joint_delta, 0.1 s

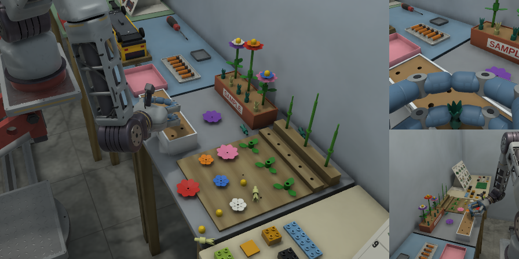R joints 75 50 115 57 77 -77, 576 -304 107, 67 66 -35, 70 -71 0, 0, tips 18 -8 130, 18 5 130, -18 12 131, -18 -11 131. Torso joints 408. Base. Camera 283 -1105 734, 33 69 -64, 90 -43 0

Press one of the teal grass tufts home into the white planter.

R500510496501496494500t500501499i500498498m500496498r500503498 B500500500
